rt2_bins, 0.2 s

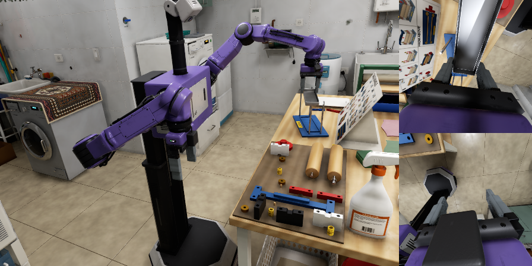R 259 -460 231, 0 0 -100, 0 -100 0, 94. L 579 298 250, -1 9 -100, -99 -11 0, 54. Base. Camera 597 -1093 661, -37 83 -42, 93 37 -9

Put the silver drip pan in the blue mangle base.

0 128 128 128 128 128 128 0 128 165 132 127 127 136 133 128 128 128
